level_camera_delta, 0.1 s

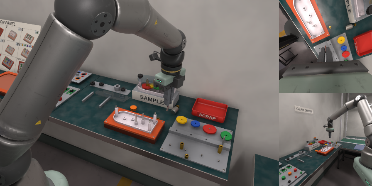R 105 451 657, 0 100 1, 72 -1 70, 5. Base. Camera 601, 0 54 84, 100 0 0

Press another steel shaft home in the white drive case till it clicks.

R442504521500500501495 B500500500
